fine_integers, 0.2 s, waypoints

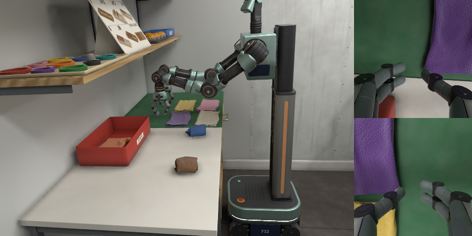R 641 -100 82, 3 6 -100, 99 12 3, 24, tips 0 -21 146, 12 20 147, -12 20 147. L 632 97 82, 4 -7 -100, -100 1 -4, 24, tips 0 22 145, 12 -20 146, -12 -20 146. Base. Camera 232 1773 630, 17 -93 -32, -99 -15 -7
64092,-10010,8241,-20624,-23375,-1032,2443,0,-2137,14563,1152,1988,14680,-1151,2044,14674,63181,9683,8214,21909,-22213,1128,2444,0,2151,14550,1151,-2029,14646,-1152,-1976,14634,0,0,0

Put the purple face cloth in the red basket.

60200,-11015,5041,-20049,-22776,660,2461,0,-2192,14557,1152,1970,14672,-1152,2131,14704,59882,8769,5014,20675,-22181,-541,2417,0,2129,14544,1151,-2087,14686,-1152,-1966,14639,0,-55,0
